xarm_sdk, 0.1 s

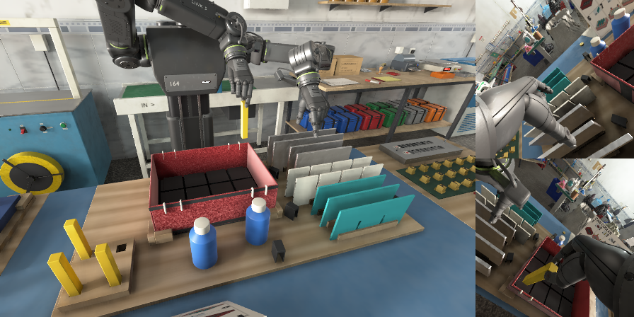R 405 124 267, -4 4 -100, 100 -1 -4, 6, tips 13 25 104, 13 51 106, 6 38 53, -8 34 48, -18 34 43. L 495 286 207, 0 0 -100, -100 0 0, 61, tips 13 11 103, 13 -89 104, 5 -37 62, -8 -34 56, -18 -33 50. Base. Camera 1034 -86 482, -82 25 -52, 28 96 1
right.set_servo_cartesian([405.1, 123.9, 266.7, -177.5, -2.1, 89.4])
right.set_gripper_position(68)
right.move_thumb(12.8, 25.4, 104.2)
right.move_index(13.0, 50.8, 105.7)
right.move_middle(5.7, 38.0, 52.8)
right.move_ring(-8.2, 34.4, 47.8)
right.move_little(-18.1, 33.8, 43.4)
left.set_servo_cartesian([494.7, 285.5, 206.8, 179.9, -0.1, -90.0])
left.set_gripper_position(642)
left.move_thumb(12.7, 10.6, 103.2)
left.move_index(12.9, -88.9, 103.9)
left.move_middle(5.0, -36.8, 62.3)
left.move_ring(-8.5, -33.8, 55.8)
left.move_little(-18.1, -33.2, 49.9)
base.move(0.0, 0.0, 0.0)

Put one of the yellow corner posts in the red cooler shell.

right.set_servo_cartesian([403.1, 127.6, 257.0, -177.4, -2.4, 89.5])
right.set_gripper_position(0)
right.move_thumb(13.9, 39.5, 100.4)
right.move_index(15.1, 37.3, 101.1)
right.move_middle(5.6, 38.0, 52.7)
right.move_ring(-8.2, 34.5, 47.5)
right.move_little(-17.8, 33.8, 43.5)
left.set_servo_cartesian([494.9, 285.2, 206.8, 180.0, -0.1, -90.0])
left.set_gripper_position(639)
left.move_thumb(12.6, 10.4, 103.3)
left.move_index(13.3, -89.1, 104.2)
left.move_middle(4.8, -36.3, 63.1)
left.move_ring(-8.5, -33.9, 55.7)
left.move_little(-17.9, -33.3, 49.9)
base.move(-0.1, -0.1, 0.0)
